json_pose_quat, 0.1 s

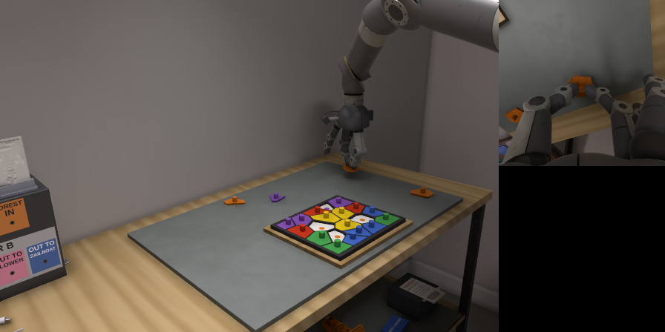R 647 -383 70, 1 0 -100, 78 -63 1, 9, tips 0 -17 176, 30 111 167, 0 15 179, -30 111 167. Base. Camera 136 787 487, 58 -75 -32, -80 -60 -4
{"arm": {"position": [0.647, -0.383, 0.070], "rotation": [0.002, 0.903, 0.431, 0.003], "gripper": 0.009, "thumb": [0.000, -0.017, 0.176], "index": [0.030, 0.111, 0.167], "middle": [0.000, 0.015, 0.179], "ring": [-0.030, 0.111, 0.167]}, "base": [0.000, 0.000, 0.000]}

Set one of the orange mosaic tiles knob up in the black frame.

{"arm": {"position": [0.627, -0.345, 0.083], "rotation": [-0.001, 0.850, 0.526, -0.001], "gripper": 0.000, "thumb": [0.000, -0.014, 0.175], "middle": [0.000, 0.009, 0.177], "ring": [-0.030, 0.112, 0.167]}}
